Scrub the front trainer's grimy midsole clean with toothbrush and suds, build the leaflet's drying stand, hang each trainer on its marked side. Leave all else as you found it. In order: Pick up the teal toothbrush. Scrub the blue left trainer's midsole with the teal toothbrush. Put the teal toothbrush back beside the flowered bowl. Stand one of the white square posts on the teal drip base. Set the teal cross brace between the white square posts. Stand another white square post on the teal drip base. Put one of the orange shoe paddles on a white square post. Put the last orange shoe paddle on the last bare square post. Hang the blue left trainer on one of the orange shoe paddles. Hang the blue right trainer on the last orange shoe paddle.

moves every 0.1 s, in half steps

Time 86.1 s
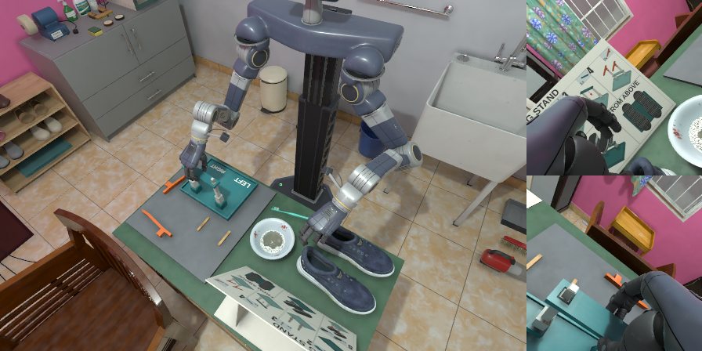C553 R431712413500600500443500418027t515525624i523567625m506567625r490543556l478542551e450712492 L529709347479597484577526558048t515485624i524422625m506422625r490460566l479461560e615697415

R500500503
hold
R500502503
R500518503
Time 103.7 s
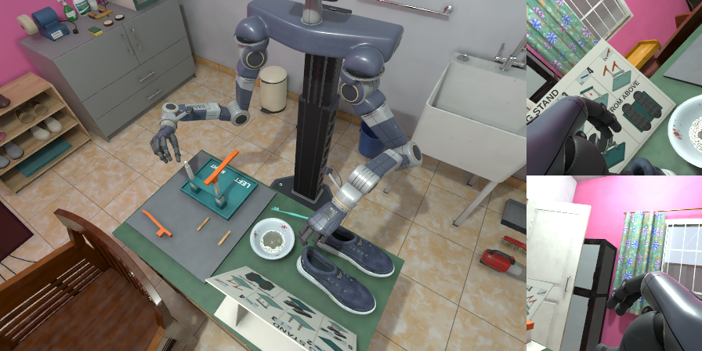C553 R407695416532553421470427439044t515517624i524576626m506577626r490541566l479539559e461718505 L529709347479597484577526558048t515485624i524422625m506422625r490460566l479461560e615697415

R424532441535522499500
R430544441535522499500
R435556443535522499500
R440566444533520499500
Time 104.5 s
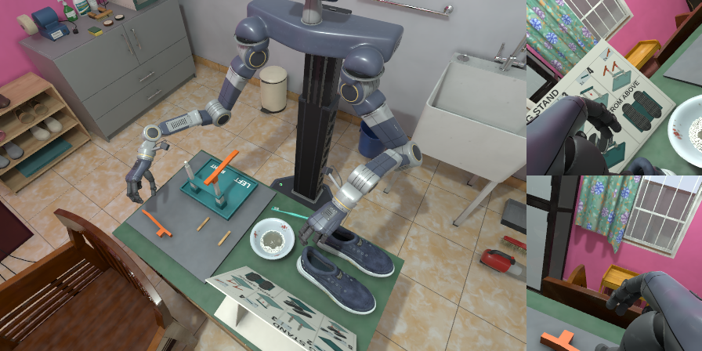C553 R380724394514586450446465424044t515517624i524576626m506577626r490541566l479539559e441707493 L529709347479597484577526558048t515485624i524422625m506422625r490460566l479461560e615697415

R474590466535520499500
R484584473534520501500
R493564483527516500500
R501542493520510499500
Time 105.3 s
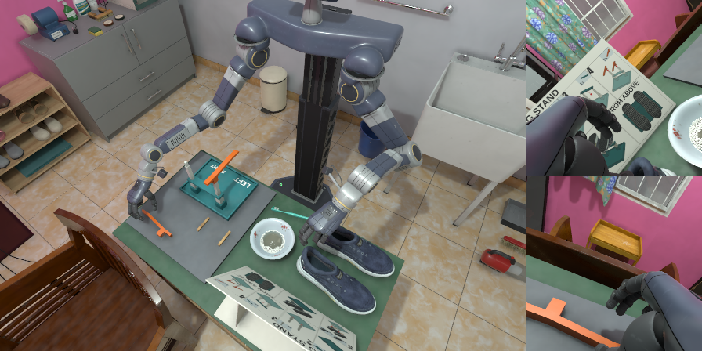C553 R375742390510595472434484426044t515517624i524576626m506577626r490541566l479539559e437701484 L529709348479597484577526558048t515485624i524422625m506422625r490460566l479461560e615697415

R502502501t500504500i500495500m500495500
R503516503t500505500i500494500m500494500e496498502
R503530503t500505500i500494500
R500536503t500504500i500494500m500494500
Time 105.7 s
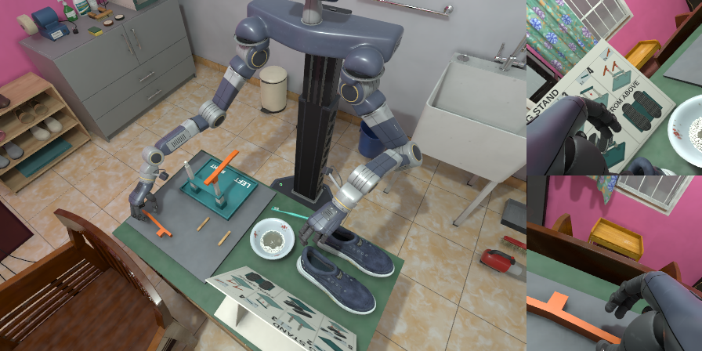C553 R376746390509595472435485426034t515522624i524570626m506571626r490541566l479539559e437701484 L529709347479597484577526558048t515485624i524422625m506422625r490460566l479461560e615697415

R502536501t500504500i500494500m500494500
R502530501t500504500i500494500m500494500
R500524503t500504500i500493500m500494500
R500512503t500505500i500493500m500494500
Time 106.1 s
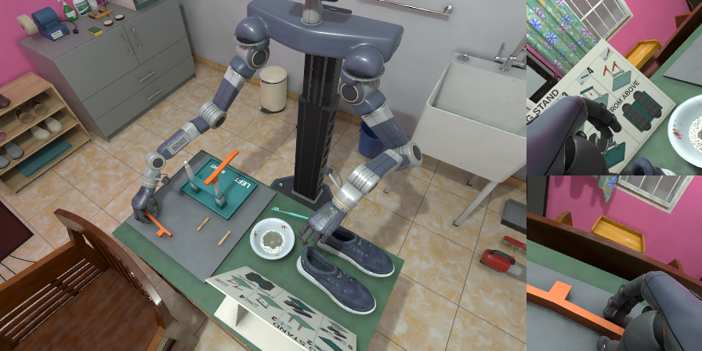C553 R375752390509595471435484426022t516526624i524562626m506563626r490541566l479539559e438701483 L529709347479597484577526558048t515485624i524422625m506422625r490460566l479461560e615697415

R502506504t499504500i500493500m500494500
Rt499505500i499493500m500494500
Rt499505500i499493500m500494500
Rt499505499i500493499m500494499
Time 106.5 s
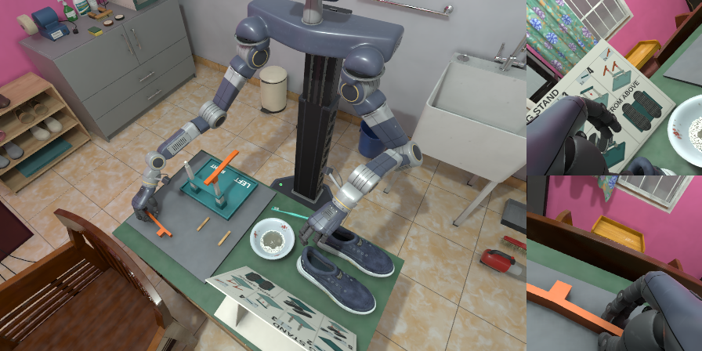C553 R375752390509595472435484426010t516531625i524554626m506556626r490541566l479539559e438701483 L529709348479597484577526558048t515485624i524422625m506422625r490460566l479461560e615697415

Rt499505500i500495499m500494499
Rt499505499m500498499
Rt500512497i498494498m500497498r500500498l500501498
Rt501518494i497491496m500494496r500500497l501500497
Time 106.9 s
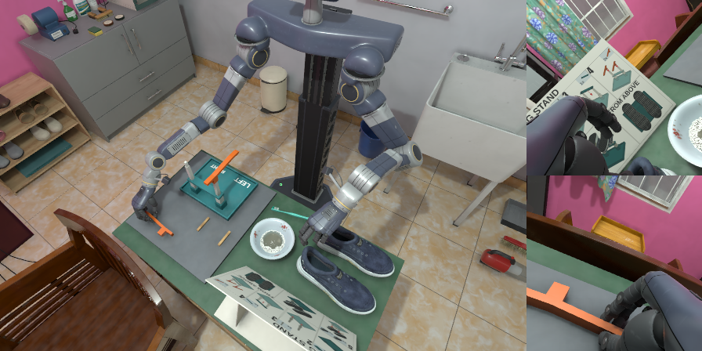C553 R375752390509595472435484426006t516532625i524553626m506553625r490541565l479539558e438701483 L529709347479597484577526558048t515485624i524422625m506422625r490460566l479461560e615697415

Rt501518494i497490496
Rt501518494i497489496m499492496r500500497l501501497
Rr500500497l501500497
R503500503
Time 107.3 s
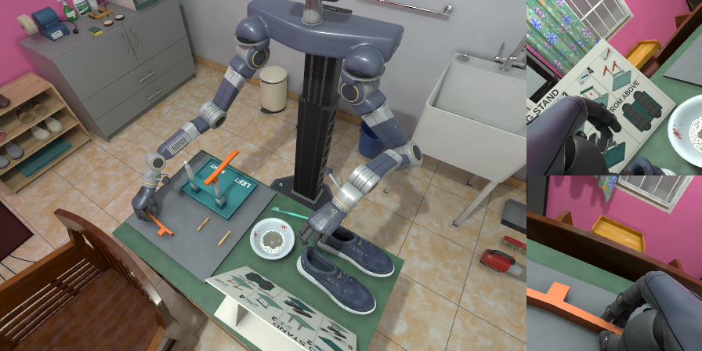C553 R376752390509595472435484426005t516533624i524553626m506553625r490540561l479539555e438701483 L529709347479597484577526558048t515485624i524422625m506422625r490460566l479461560e615697415

R502482504500502497500r500500497l500500498
R502458504501504493500
R508426509503512484500t501513496i498491497m500495498r500501497l500501498
R517406520505520473500
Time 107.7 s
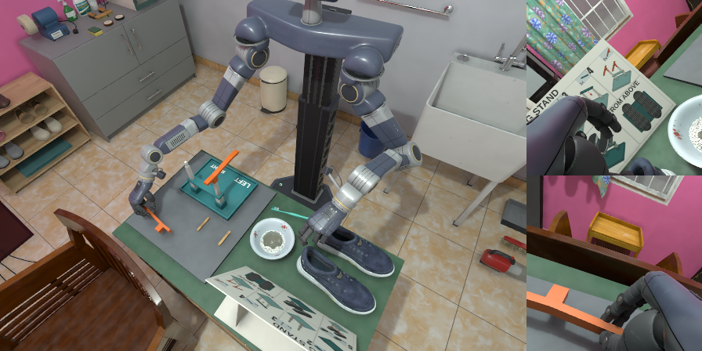C553 R377741391516595472429492430005t516533624i524552626m506553625r490541558l479540553e437701484 L529709347479597484577526558048t515485624i524422625m506422625r490460566l479461560e615697415

R527402529506522468500t501514496r500501498
R535404536505522470500t502516495i498490496m500493497l500501499
R542410543505520470500t502518494r499501499
R548414548508520470500t502519494i497490496e491494511
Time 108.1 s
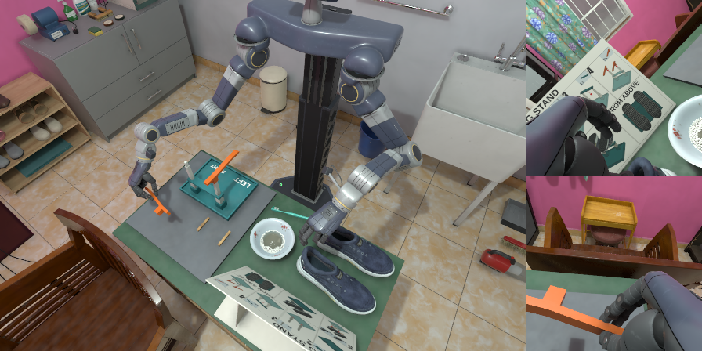C553 R386721399533590471418511443005t515532625i525551626m506553625r490542557l479541551e436701486 L529709347479597484577526558048t515485624i524422625m506422625r490460566l479461560e615697415

R550418552507520471500t503519494m499492496r500501499l500501499e489494509
R553420552505518470500r500501499e492494506
R556424554505518470500
R556424557505518470500
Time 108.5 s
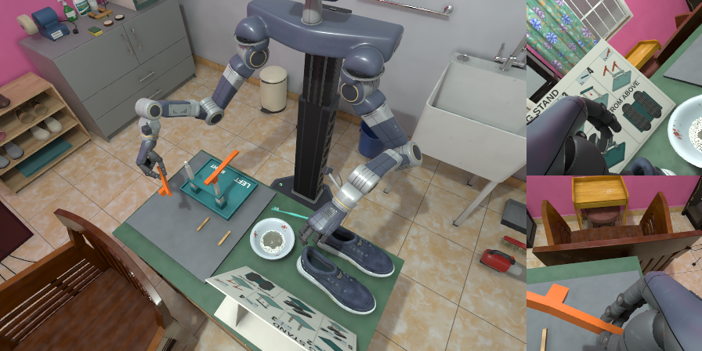C553 R398704410546583468415531457005t516533625i524552626m506553625r490543556l478542551e435700488 L529709347479597484577526558048t515485624i524422625m506422625r490460566l479461560e615697415

R558428559506520468500
R558430559508520467500
R555432559506520468500e473480513
R553434557505520467500e443462562
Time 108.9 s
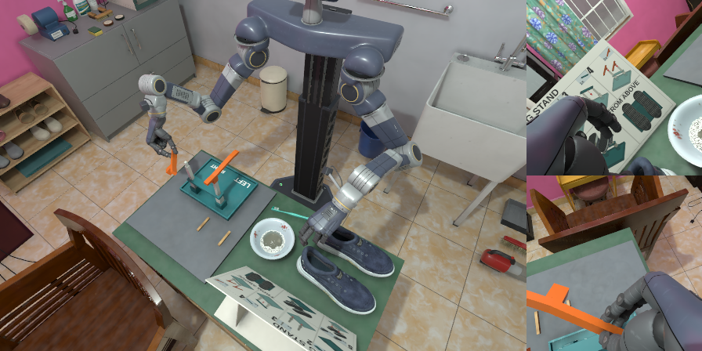C553 R411688422558572462419551472005t516532625i524552626m506553625r490543556l478542551e432698489 L529709347479597484577526558048t515485624i524422625m506422625r490460566l479461560e615697415

R555438562506524463500e427442598
R557442569509528457500e436436606
R551452566510530453500e458446591
R543466557509532450500e479464572
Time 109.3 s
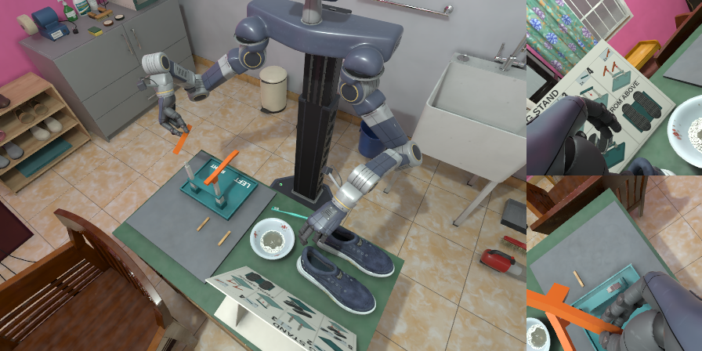C553 R422677435569554451435576493005t516532625i524552626m506552625r490543556l478542551e420687510 L529709348479597484577526558048t515485624i524422625m506422625r490460566l479461560e615697415

R531486543509532450500e496484565
R522508533509532450500e506494566
R511534523509532450500e517506571
R504558517508532451500e529514570
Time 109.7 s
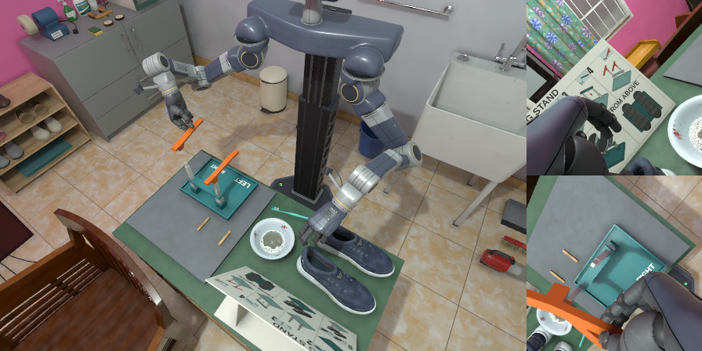C553 R426680440570532436468594511005t516532625i524552626m506552625r490543556l478542551e422685525 L529709347479597484577526558048t515485624i524422625m506422625r490460566l479461560e615697415

R501568511506528457500e531516562
R501566508505522467500e527514548
R500552506506516478500e523514528
R502536501503510487500e516514512
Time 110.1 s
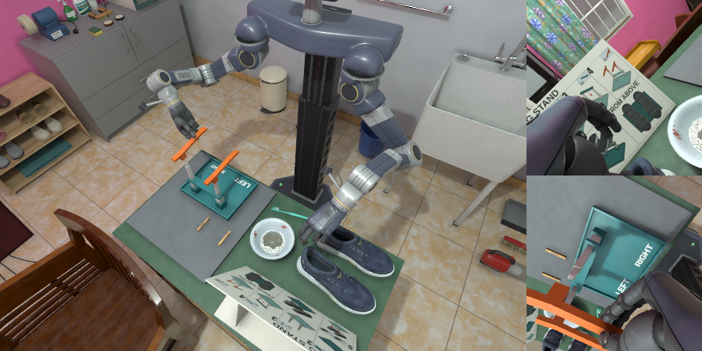C553 R426693441565518427492598518005t516532625i524552626m506552625r490543556l478542551e428689536 L529709348479597484577526558048t515485624i524422625m506422625r490460566l479461560e615697415

R503520500t503517494m500494497
Rt502514496i498491497m500496498
hold
hold
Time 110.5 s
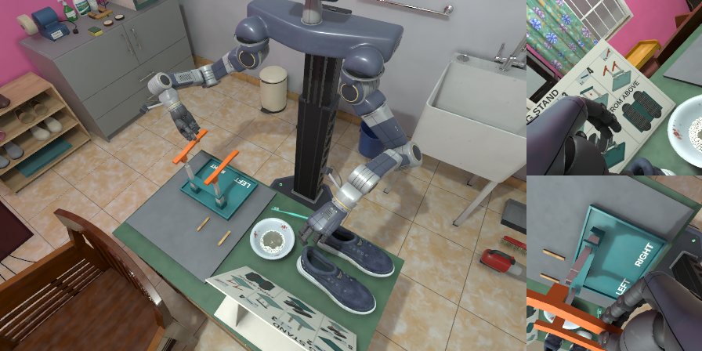C553 R426694441565518426493598518005t516532625i524552626m506553625r490543556l478542551e429690536 L529709347479597484577526558048t515485624i524422625m506422625r490460566l479461560e615697415

R502504504498502499500
R505512504497504497500
R505514504497504497500
R503514503497504497500
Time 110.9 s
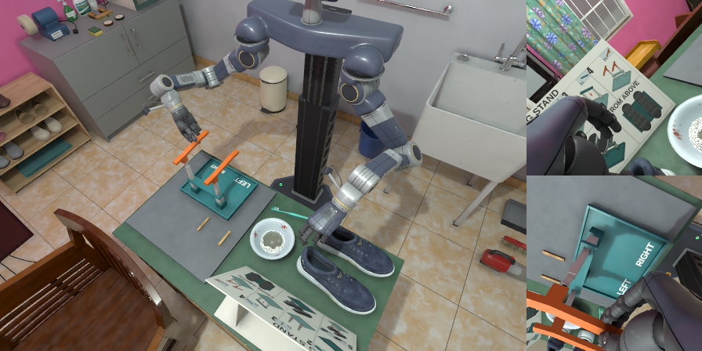C553 R426697441563515424496599516005t516532625i524552626m506553625r490543556l478542551e432693537 L529709348479597484577526558048t515485624i524422625m506422625r490460566l479461560e615697415

R503518503
R503520503
R502514501
hold
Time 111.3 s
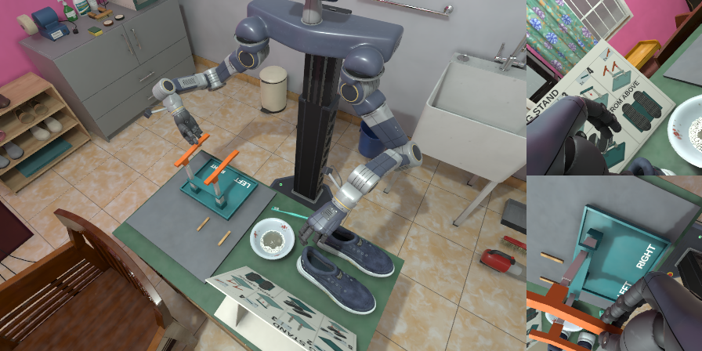C553 R427701441563514424496599516005t516532625i524552626m506553625r490543556l478542551e434695537 L529709348479597484577526558048t515485624i524422625m506422625r490460566l479461560e615697415

hold
hold
R502506501501500498500
R503514503501502496500
